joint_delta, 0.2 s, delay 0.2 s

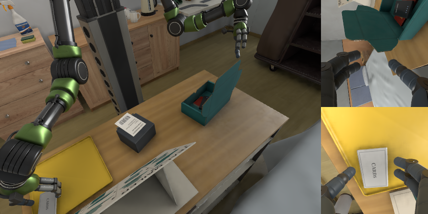R joints 46 28 67 -37 -79 -110, 441 -681 861, 0 0 -100, 39 92 0, 66, tips 0 -42 145, 12 41 147, -12 42 147. L joints 23 17 101 28 -108 -73, 608 255 1034, 48 -79 -38, -14 36 -92, 48, tips 0 33 146, 12 -32 147, -12 -32 146. Torso joints 669. Base. Camera 867 -492 1430, -52 46 -72, 71 70 -8

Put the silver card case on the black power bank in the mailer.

R500501465495528522502t500499500i500501500m500501500 L500500500500500500501t500500499i500500500m500501500 B500500500
